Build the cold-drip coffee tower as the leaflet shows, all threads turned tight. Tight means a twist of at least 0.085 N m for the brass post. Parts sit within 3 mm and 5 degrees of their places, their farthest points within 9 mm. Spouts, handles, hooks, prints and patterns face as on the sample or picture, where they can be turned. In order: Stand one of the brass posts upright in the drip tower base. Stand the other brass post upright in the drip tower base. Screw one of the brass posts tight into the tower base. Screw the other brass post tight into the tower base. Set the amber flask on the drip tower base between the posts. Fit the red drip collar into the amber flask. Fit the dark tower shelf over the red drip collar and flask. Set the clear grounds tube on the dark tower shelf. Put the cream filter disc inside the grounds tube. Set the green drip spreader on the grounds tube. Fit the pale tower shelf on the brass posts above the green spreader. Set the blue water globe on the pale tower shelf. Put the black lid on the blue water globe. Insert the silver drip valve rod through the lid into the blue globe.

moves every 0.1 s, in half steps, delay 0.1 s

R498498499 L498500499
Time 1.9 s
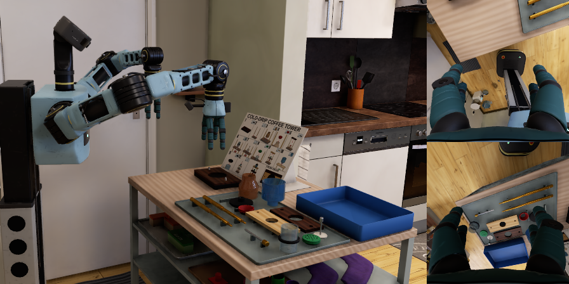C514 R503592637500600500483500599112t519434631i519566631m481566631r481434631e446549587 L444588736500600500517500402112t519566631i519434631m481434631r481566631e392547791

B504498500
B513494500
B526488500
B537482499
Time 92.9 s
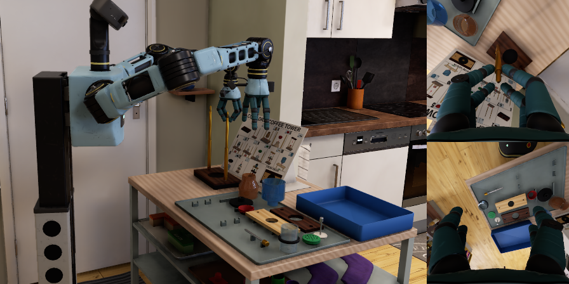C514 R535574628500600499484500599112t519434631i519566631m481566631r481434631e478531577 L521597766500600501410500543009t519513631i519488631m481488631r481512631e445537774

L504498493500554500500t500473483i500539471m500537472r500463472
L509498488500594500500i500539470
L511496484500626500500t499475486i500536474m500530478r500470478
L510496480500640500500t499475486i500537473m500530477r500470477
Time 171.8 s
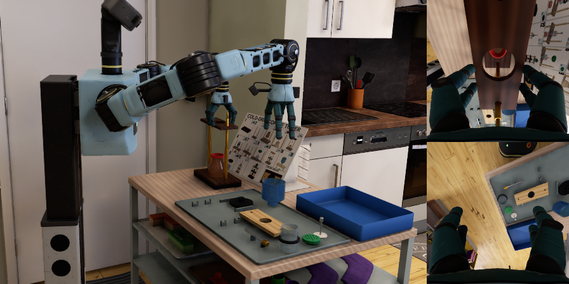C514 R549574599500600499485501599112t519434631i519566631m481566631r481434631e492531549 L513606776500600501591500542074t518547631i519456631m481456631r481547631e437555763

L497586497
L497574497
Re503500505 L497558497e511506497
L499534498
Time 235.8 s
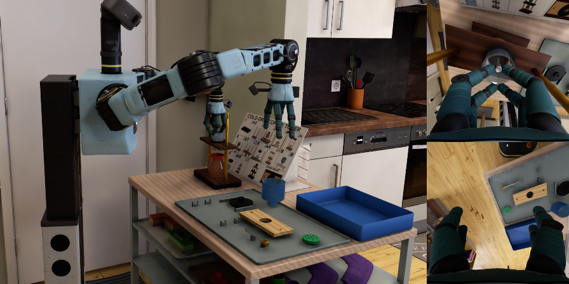C514 R550574601500600499484501599112t519434631i519566631m481566631r481434631e493530550 L507615778500600500564501423008t519513630i519488630m481492629r481507629e431559765

hold
L499498498
Li500498500
hold
L498494499
L498476499t500502500
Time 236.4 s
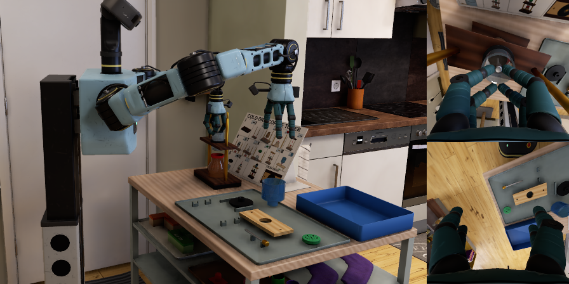C514 R550574601500600499484501599112t519434631i519566631m481566631r481434631e493531550 L507615778500600500564501423009t519513630i519488630m481492629r481508629e431559765

L497456497i500498501
L490444485t500499500m500498501r500503501
L477446469t500499500m500496501r500505501
L462462442t500500501m500495502r500505502
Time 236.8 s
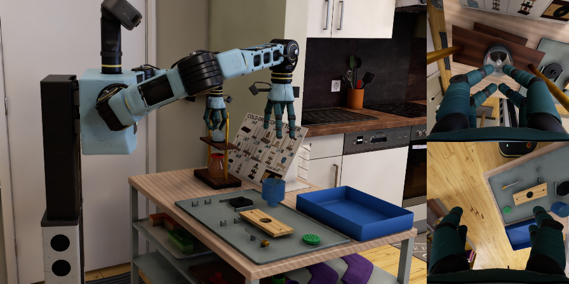C514 R550574601500600499484501599112t519434631i519566631m481566631r481434631e493530550 L506609777500600500564500423012t519514630i519486631m481491629r481509629e431558765

L447478421m500495501r500504501
L438492408m500497501r500503501
L437498410m500498501
L448500424i500499500
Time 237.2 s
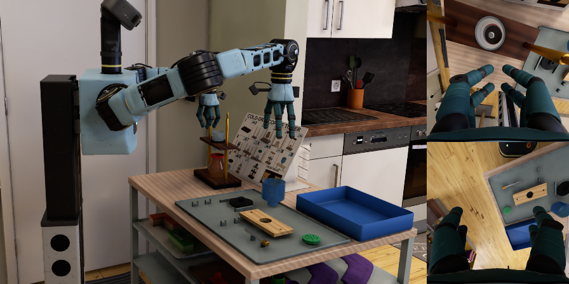C514 R549574601500600499484501599112t519434631i519566631m481566631r481434631e493531550 L498605765500600501564501423013t519515631i519486631m481486630r481514631e423558766

L460500441
L477500463
Lr500501500
hold
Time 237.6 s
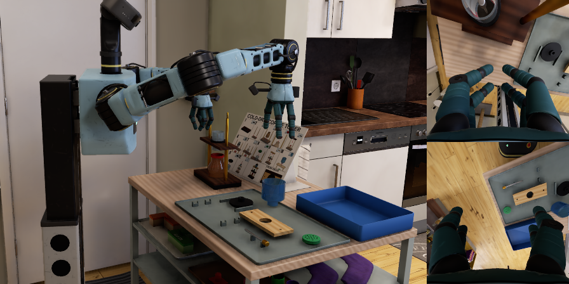C514 R550574601500600499484501599112t519434631i519566631m481566631r481434631e493531550 L492605756500600501564501423014t519515631i519485631m481485631r481514631e417558766

hold
hold
L497498497 B501496496
B503485486
B505469473
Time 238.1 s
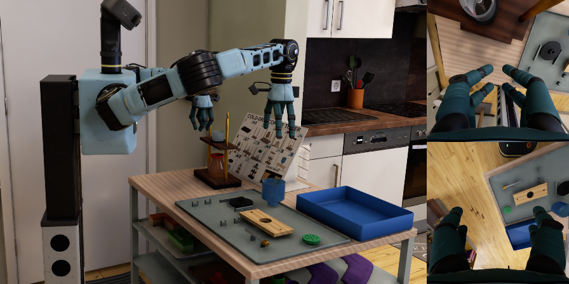C514 R549573600500600499484501599112t519434631i519566631m481566631r481434631e493531550 L493605755500600500563500423014t519515631i519485631m481485631r481515631e417558765

B507455461
B508447454
B508447454
B507454460
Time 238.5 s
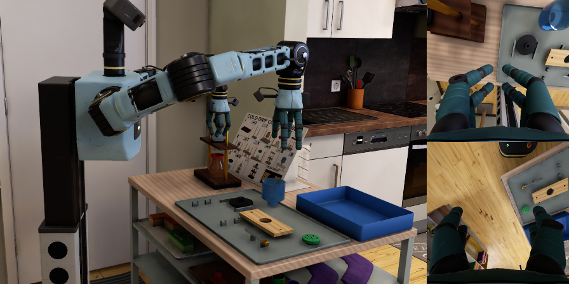C514 R551574564500600500496500600112t519434631i519566631m481566631r481434631e488531526 L512605725500600501554501416014t519515631i519485631m481485631r481515631e435558748

B505467471
B503484485
B505492490
B514486482
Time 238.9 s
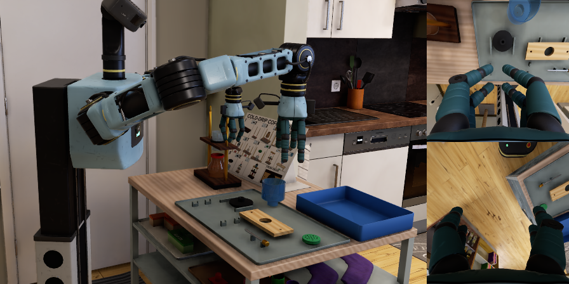C514 R548574542500600500503500600112t519434631i519566631m481566631r481434631e483530506 L521604706500600501548501412014t519515631i519485631m481485631r481515631e449558732

B525473467
L510496480 B533463455
B536459450
B534460453
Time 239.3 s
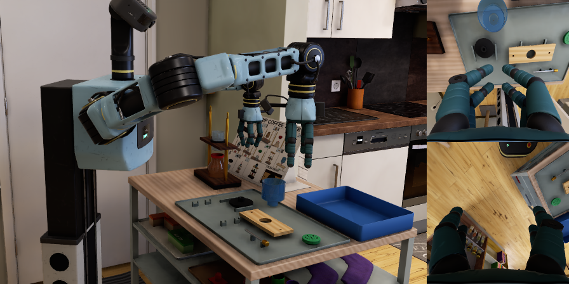C514 R552573520500600499513501599112t519434631i519566631m481566631r481434631e483531491 L541605685500600500539500408014t519515631i519485631m481485631r481515631e468558719

B527469463
B516482478
hold
hold
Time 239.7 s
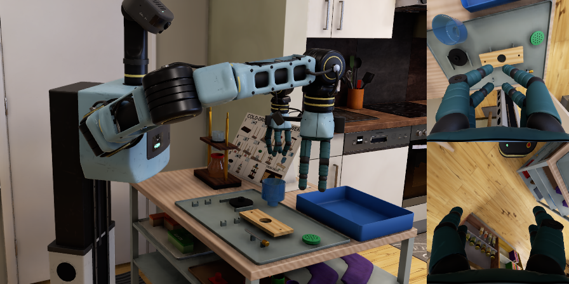C514 R553574494500600500522500598112t519434631i519566631m481566631r481434631e480530471 L558605660500600501530501405014t519515631i519485631m481485631r481515631e490558700

L498502508498500499500
hold
hold
hold
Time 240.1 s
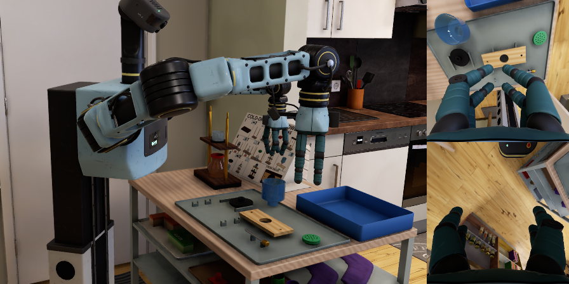C514 R552573498500600499522501598112t519434631i519566631m481566631r481434631e481531471 L557605663500600500531500405014t519515631i519485631m481485631r481515631e490558700

hold
hold
hold
hold
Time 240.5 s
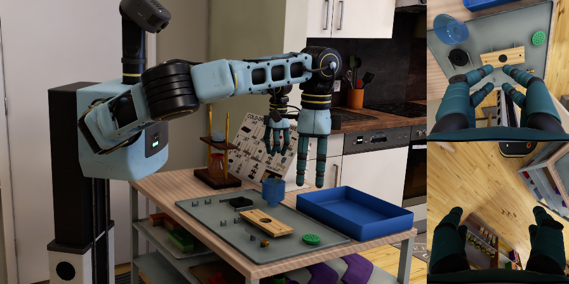C514 R552574497500600500522501598112t519434631i519566631m481566631r481434631e481531471 L557605662500600500531500405014t519515631i519485631m481485631r481515631e491558700

hold
hold
hold
L503512488500488500500t500511500i500490500m500489500r500510500
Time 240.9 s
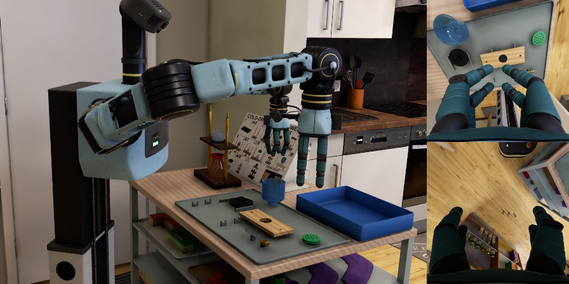C514 R553574497500600500522501598112t519434631i519566631m481566631r481434631e481531471 L557605662500600500531500405014t519515631i519485631m481485631r481515631e491558700

L513526476500474500500t500522500i500479500m500478500r500521500
L525548461500454500500
L535562447500440500500r500513500
L543578435501424498500
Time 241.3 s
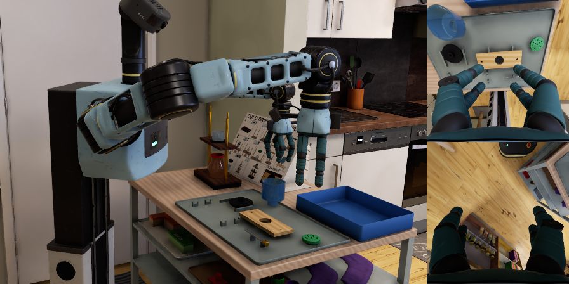C514 R552574497500600499522501598112t519434631i519566631m481566631r481434631e481531471 L560610658499600500546500411051t519535631i519467631m481467631r481533631e494558698

L548588424501414498500
L551594419501408498500
L551598419501406498500
L551598419499406498500
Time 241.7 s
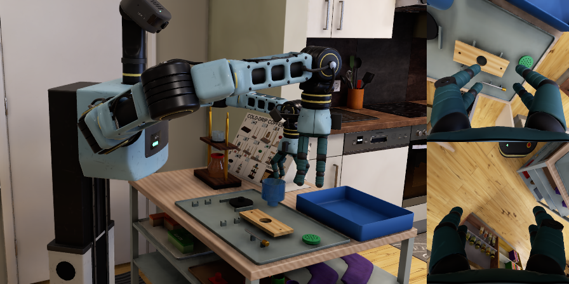C514 R552574497500600499522501598112t519434631i519566631m481566631r481434631e481530471 L568625646499600501582501442056t519537631i519464631m481464631r481536631e505562692

L551598419499406498500e574532427
L548592422499412498500e566534425
L546582430501418498500
L539570442501432496500
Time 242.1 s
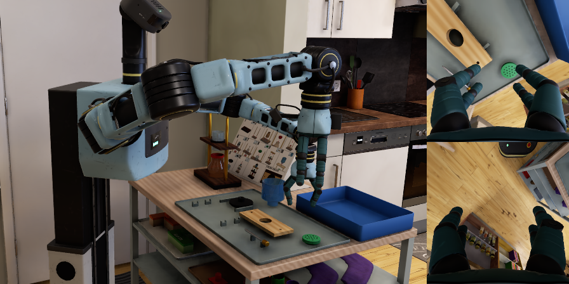C514 R553574497500600499522501598112t519434631i519566631m481566631r481434631e481530471 L577641633499600500600501491056t519537631i519464631m481464631r481536631e517567681

L530558452501442496500
L523546463501454498500
L519534470501464498500
L511522482501478498500
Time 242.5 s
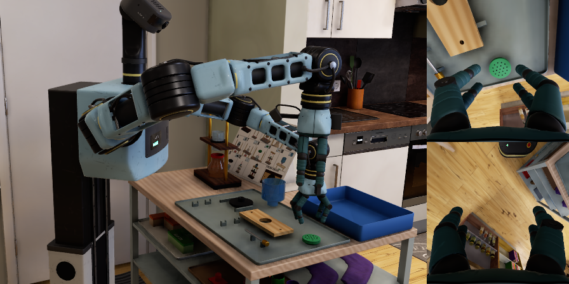C514 R552574497500600500522501598112t519434631i519566631m481566631r481434631e481530471 L583651625499600500597501524056t519537631i519464631m481464631r481536631e524573671

L505510491
hold
hold
hold
hold
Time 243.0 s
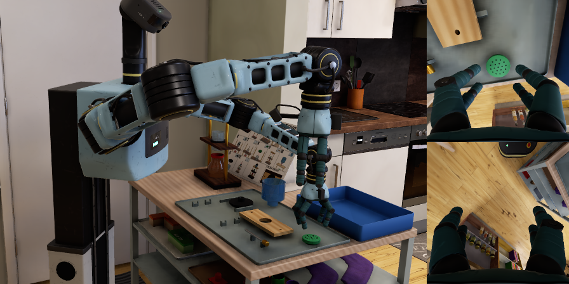C514 R552574497500600500522500598112t519434631i519566631m481566631r481434631e481530471 L584653623500600501595500531056t519537631i519464631m481464631r481536631e525574667

hold
L499498502
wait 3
L496516499498500499500
L496536499
